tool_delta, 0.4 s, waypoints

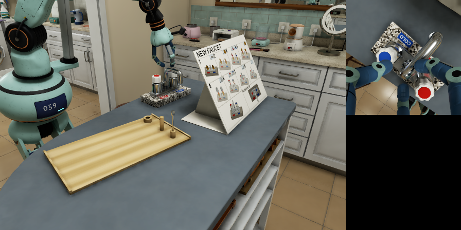R -17 288 1078, 27 96 12, -52 25 -82, 36, tips 0 -26 146, 23 13 146, -23 13 147. Camera 1292, 0 45 89, 100 0 0

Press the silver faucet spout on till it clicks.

R502505503480497506501t500499499i500500500m500500499
